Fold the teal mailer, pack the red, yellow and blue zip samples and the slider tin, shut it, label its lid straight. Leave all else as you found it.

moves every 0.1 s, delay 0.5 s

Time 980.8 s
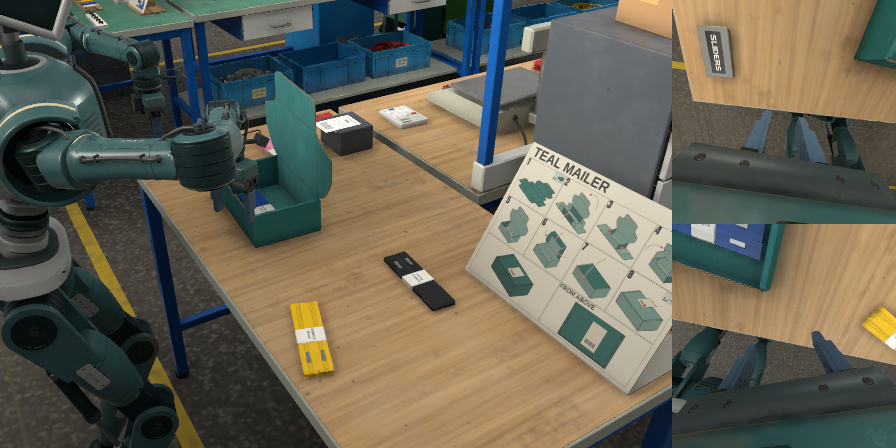C532 R444678546500600501577500436075e445611468 L382679644500600500542500409035e320624687

hold
hold
R500500500500500501500
hold
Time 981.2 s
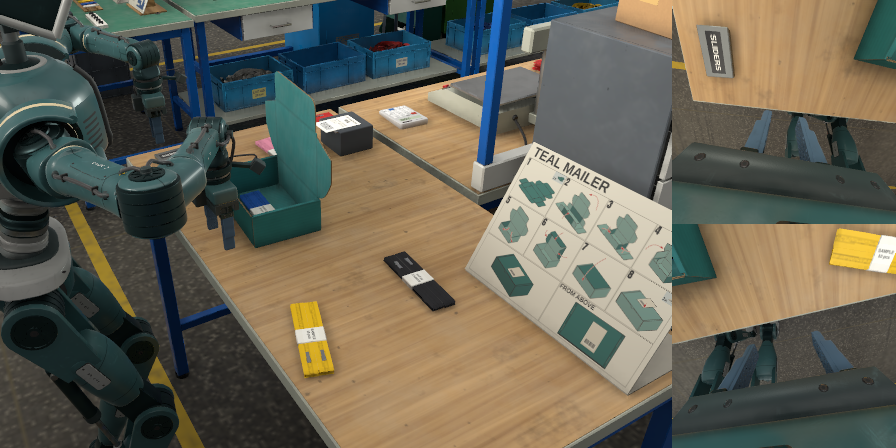C532 R441677523500600501543501410075e430616448 L382679644500600500542500409035e320624687

hold
B499502500
B499505499
B498508499
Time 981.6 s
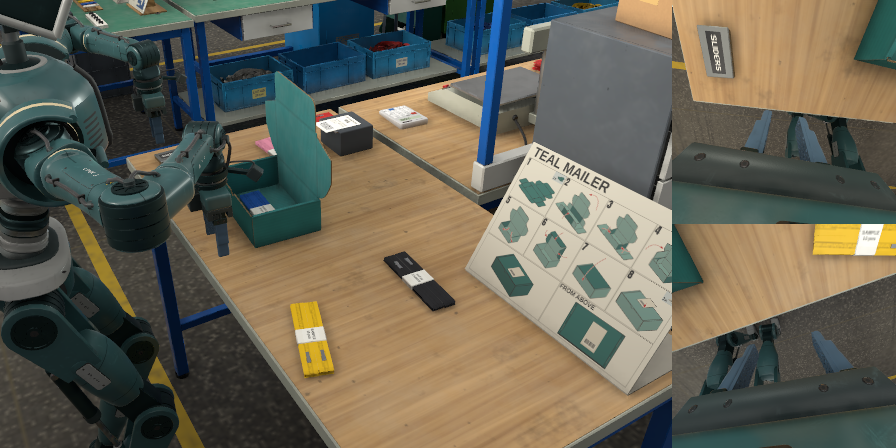C532 R440677522501600500541500409075e430617448 L382679644500600501542500409035e320624687

B497511499
B496513498
B496515498
B496518498
